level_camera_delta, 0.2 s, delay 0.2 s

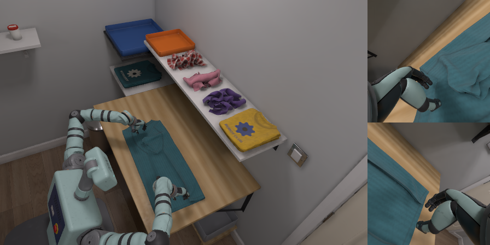R 64 1248 657, 0 100 0, 96 0 27, 35, tips 13 15 104, 18 63 105, 3 63 105. L -192 1272 1136, 0 100 0, -71 0 -71, 36, tips 13 -15 104, 17 -63 106, 3 -63 105. Base. Camera 1330, 5 72 69, 100 -7 0

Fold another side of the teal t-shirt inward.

R500500500500500500501t500500500i500501500m500500500 L503497462500489500501t500500500i500500500m500500500 B500500500
